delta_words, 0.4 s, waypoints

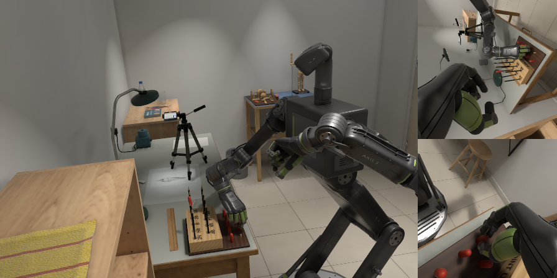R 52 790 1153, 0 100 2, 59 2 -81, 14, tips 15 32 124, 24 62 125, 7 60 125, -10 40 66, -22 39 60. L 148 436 862, -67 74 -4, 4 -2 -100, 10, tips 18 -29 106, 18 -64 108, 7 -44 74, -10 -40 66, -21 -39 60. Base. Camera 837, -3 34 94, 100 8 0

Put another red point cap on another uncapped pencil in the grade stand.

R right 0 close 9t500502501i500493500m500496500r500500500l500500500 L open 1t500500500i500500500m500501500r500500500l500500500 B500500500
